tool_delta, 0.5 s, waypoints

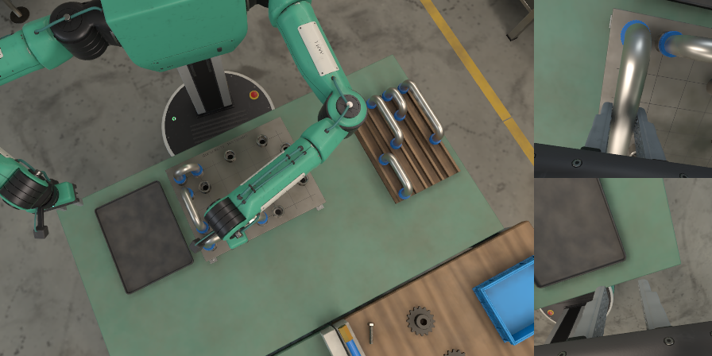R -543 1044 183, -1 100 1, -95 0 -30, 35. L -99 1049 116, -1 100 0, -44 -1 90, 24. Base. Camera 2081, -1 97 24, 100 1 0

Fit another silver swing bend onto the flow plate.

R500500500500500500500 L499501514500500500477 B500500500
